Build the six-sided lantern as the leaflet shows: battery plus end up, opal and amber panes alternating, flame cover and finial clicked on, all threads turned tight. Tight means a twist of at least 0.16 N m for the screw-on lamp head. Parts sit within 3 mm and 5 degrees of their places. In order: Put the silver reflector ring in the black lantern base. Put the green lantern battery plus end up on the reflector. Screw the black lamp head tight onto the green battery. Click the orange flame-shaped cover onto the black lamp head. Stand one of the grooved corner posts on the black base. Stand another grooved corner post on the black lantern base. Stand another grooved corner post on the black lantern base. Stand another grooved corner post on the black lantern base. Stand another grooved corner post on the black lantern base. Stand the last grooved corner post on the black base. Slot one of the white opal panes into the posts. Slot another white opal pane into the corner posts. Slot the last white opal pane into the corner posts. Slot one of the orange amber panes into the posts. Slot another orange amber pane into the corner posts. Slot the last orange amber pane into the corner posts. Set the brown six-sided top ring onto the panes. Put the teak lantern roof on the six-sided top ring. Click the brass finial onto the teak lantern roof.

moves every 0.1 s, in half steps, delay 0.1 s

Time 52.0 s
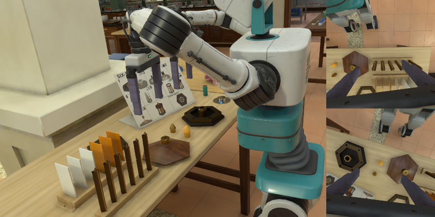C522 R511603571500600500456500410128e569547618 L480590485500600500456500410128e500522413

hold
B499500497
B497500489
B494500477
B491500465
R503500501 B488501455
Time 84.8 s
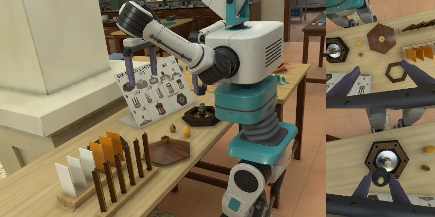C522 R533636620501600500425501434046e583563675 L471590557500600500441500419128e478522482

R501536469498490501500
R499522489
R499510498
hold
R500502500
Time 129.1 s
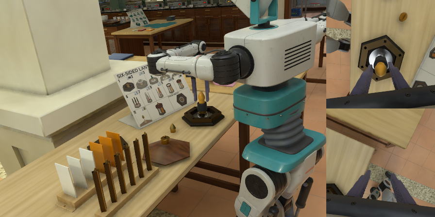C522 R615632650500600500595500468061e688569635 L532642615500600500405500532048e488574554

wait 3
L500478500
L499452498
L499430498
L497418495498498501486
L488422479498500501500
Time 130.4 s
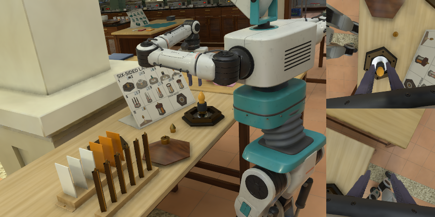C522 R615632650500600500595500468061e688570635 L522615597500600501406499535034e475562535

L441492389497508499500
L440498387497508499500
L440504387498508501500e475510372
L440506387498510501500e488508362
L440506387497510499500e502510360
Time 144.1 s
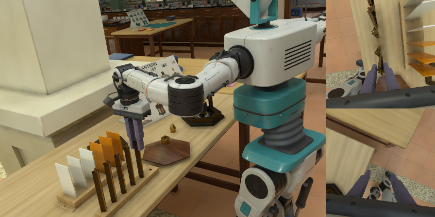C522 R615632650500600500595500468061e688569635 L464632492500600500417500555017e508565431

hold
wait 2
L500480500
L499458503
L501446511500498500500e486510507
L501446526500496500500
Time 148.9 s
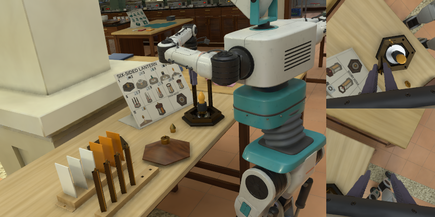C522 R615632650500600500595500468061e688570635 L526626634501600500535500406017e499566563

L500508500
L500508500
hold
L500502500
hold
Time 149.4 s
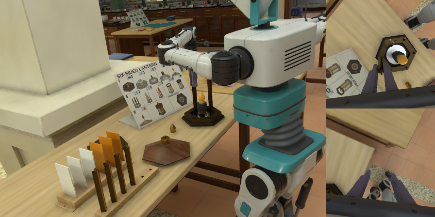C522 R615632650500600500595500468061e688570635 L525628634501600500535500406017e499567563

hold
L502502499500500500515
hold
hold
L500502500
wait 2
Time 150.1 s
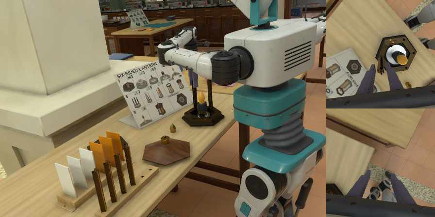C522 R615632650500600500595500468061e688570635 L526628634501600500535500406032e499567563

hold
hold
hold
hold
L500478500
L500452500
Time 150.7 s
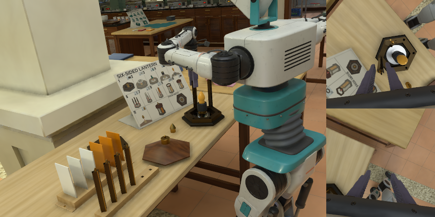C522 R615632650500600500595500468061e688570635 L526628634501600500535500406032e499566563

L498432496
L495424489498502501503
L483432464500506500500e472460473
L470446432500516500500
L457462405500532500500
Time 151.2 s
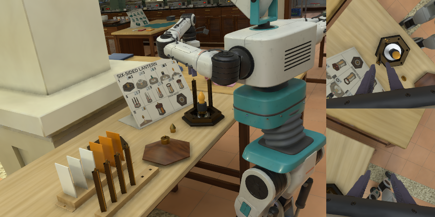C522 R615632650500600500595500468061e688569635 L523610628501600501532500405035e493557558

L451478391500544500500e419484408
L449492383498554501500e423488397
L449500378497560499500e434502396
L450510380496562500500e443512392
L448516381496562500500e453506387
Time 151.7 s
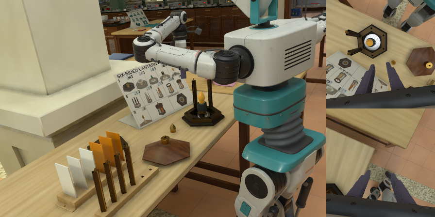C522 R615632650500600500595500468061e688570635 L510606598500600501486502401035e473557530

L449518383497564499500e463506378
L451522382497564499500e472516374
L451526382498562501500
L450526384498562501500
L450522384496562502500
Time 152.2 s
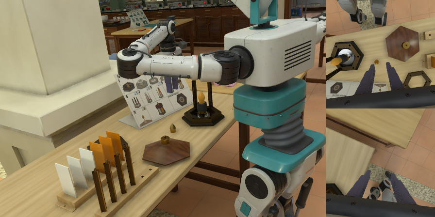C522 R615632650500600500595500468061e688570635 L496612567500600501433501425035e466562495

L451518382496562500500
L450510380497562499500
L448504381498562501500
L449498383498562501500
L447494383498562501500
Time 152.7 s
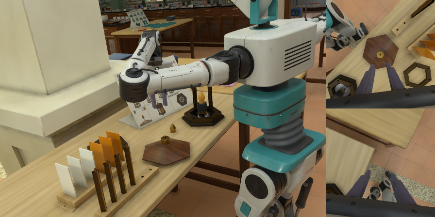C522 R615632650500600500595500468061e688570635 L482614535500600501403500474035e478567459

L445492384498562501500
L446490382496562502500
L445490384498562501500
L445492384498560501500e574496441
Re500494500 L445502384498550501500e576474446
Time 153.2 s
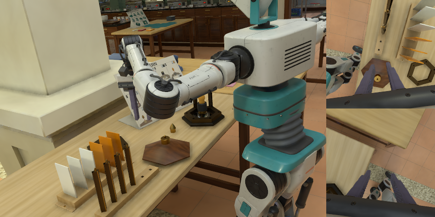C522 R615632650500600500595500468061e688569635 L467612504501600501405501532035e498569437

L449514391499538503500e573452459
L459532418497524504500e556454474
L473548448497512504500
L486566476
L496574491
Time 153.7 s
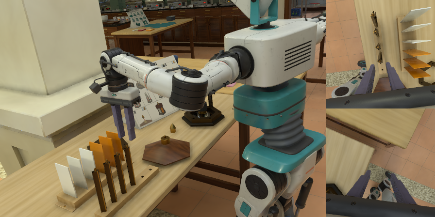C522 R615632650500600500595500468061e688570635 L457620482500600500416500555035e511561430

L499562498
L500540500500500500500
L500520500
hold
hold
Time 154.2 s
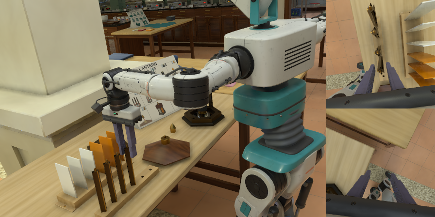C522 R615632650500600500595500468061e688570635 L457632482500600500416500555035e511561430

hold
L500500500500500500466
hold
hold
hold
hold
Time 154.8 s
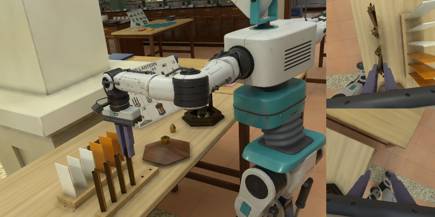C522 R615632650500600500595500468061e688570635 L457632482500600500416500555017e511561430

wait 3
L500478500
L499456503
L501446511e494506501
L504446527e481510507
L507452563500498500500
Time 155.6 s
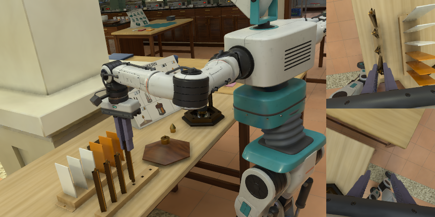C522 R615632650500600500595500468061e688570635 L457623483500600500416500555017e509561431

L513464598500496500500
L518476618500494500500
L522486622500492500500
L526492625500490500500
L530496625502490499500
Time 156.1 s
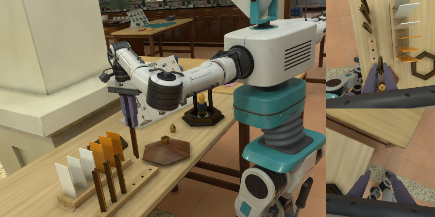C522 R615632650500600500595500468061e688570635 L462615511499600499414500550017e487566447

L536496624502490499500
L544496621502488499500
L554498618502488499500e441522614
L564498612502490499500e454512619
L575498604500490500500e464498612
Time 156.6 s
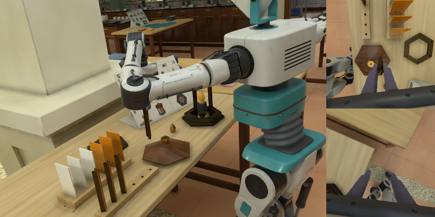C522 R615632650501600500595500468061e688569635 L474614544500600499409500541017e469572477

L585500597502490499500e475478607
Re500502500 L594498591502490499500e486464602
L598498582502490499500e496468608
L603498578502488499500e505466608
L605498577501488497500e514464610
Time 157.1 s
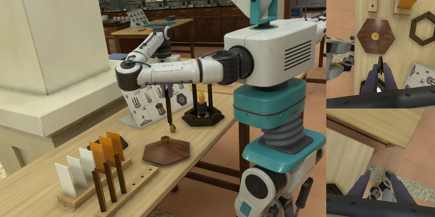C522 R615632650501600500595500468061e688570635 L499614569499600499405499532017e466564508

L603496578501490497500e524470612
L602496580502490499500e538474617
L600496581502490499500
L600498581502490499500
L599502584502490499500
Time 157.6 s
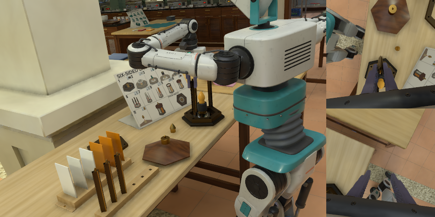C522 R615632650501600500595499468061e688570635 L524613588499600499403499524017e475558534

L597506583504490498500
L589516577503492496500
L578526567
L549532543502498499500e543508539
L521532521
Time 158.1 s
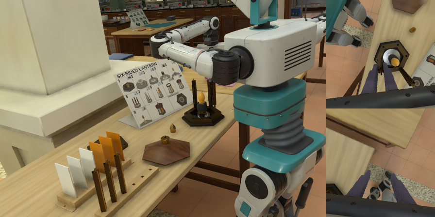C522 R615632650501600500595500468061e688570635 L551618610500600499401500516017e496559561

L504522509
L502512504
hold
hold
hold
